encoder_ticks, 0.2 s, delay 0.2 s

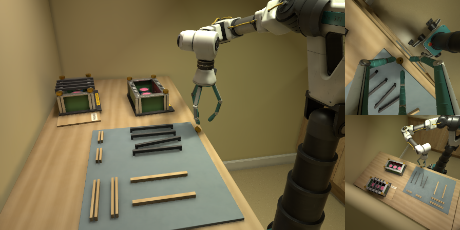R joints 28 72 -37 131 -108 94 127, 313 -276 60, 0 -1 -100, -21 98 -1, 47, tips 0 -30 200, 26 15 199, -25 15 200. Torso joints 421. Base. Camera 683 558 521, -26 -86 -44, -96 28 1
2363,2871,1625,3535,817,3116,3496,47,0,-30,200,26,15,199,-25,15,200,421,0,0,2048

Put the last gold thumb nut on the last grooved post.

2354,2870,1620,3528,807,3104,3492,47,0,-30,200,26,15,199,-25,15,199,421,0,0,2048
